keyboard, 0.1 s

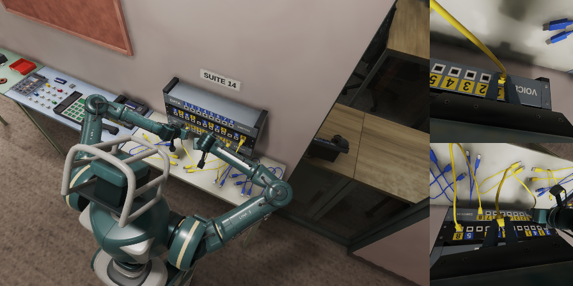R 5 899 633, 2 85 52, -100 0 4, 14. L -114 1028 822, 32 69 64, -90 0 44, 14. Base. Camera 1929, 3 81 59, 100 -4 0

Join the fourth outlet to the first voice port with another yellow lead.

R> x14 L> d2 f1 w3 x14
